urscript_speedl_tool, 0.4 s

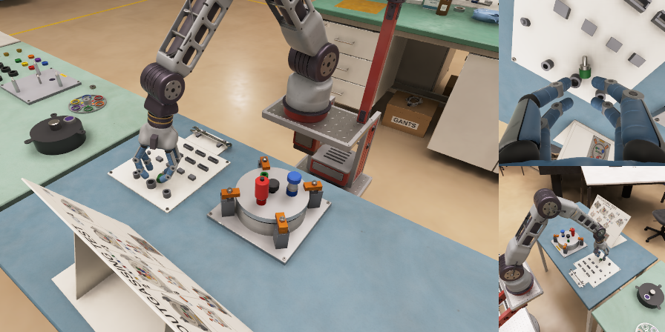R -234 605 689, -18 98 -10, 98 17 -10, 29, tips 18 -22 147, 18 23 147, -18 22 146, -18 -22 147. Base. Camera 665, 2 64 77, 100 -2 0

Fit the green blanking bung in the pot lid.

speedl(in_tool([0.004, 0.005, 0.017, 0.00, 0.00, 0.00]), a=5)
rq_move(196)
set_thumb([0.000, 0.000, 0.000])
set_index([0.000, 0.000, 0.000])
set_middle([0.000, 0.000, 0.000])
set_ring([0.000, 0.000, 0.000])
set_base([0.000, 0.000, 0.000])
